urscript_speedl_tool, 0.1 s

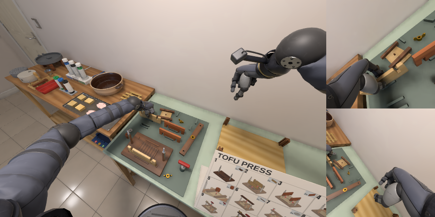R 266 291 359, 0 100 0, 10 0 99, 17, tips 15 24 124, 15 69 125, 6 43 74, -10 40 66, -22 39 60. L -92 638 547, 0 100 0, -47 0 -88, 5, tips 15 -36 125, 23 -57 125, 7 -56 126, -10 -40 64, -21 -39 58. Base. Camera 1514, 0 72 69, 100 0 0

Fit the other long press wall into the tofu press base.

speedl(in_tool([0.000, 0.000, 0.000, 0.00, 0.00, 0.00]), a=5) # right
rq_move(212) # right
set_thumb([0.000, 0.000, 0.000]) # right
set_index([0.000, 0.000, 0.000]) # right
set_middle([0.000, 0.000, 0.000]) # right
set_ring([0.000, 0.000, 0.000]) # right
set_little([0.000, 0.000, 0.000]) # right
speedl(in_tool([0.014, 0.021, -0.188, 0.00, 0.00, 0.00]), a=5) # left
rq_move(255) # left
set_thumb([0.000, 0.000, 0.000]) # left
set_index([0.000, 0.000, 0.000]) # left
set_middle([0.000, 0.000, 0.000]) # left
set_ring([0.000, 0.000, -0.012]) # left
set_little([0.000, 0.000, 0.000]) # left
set_base([0.000, 0.000, 0.00])
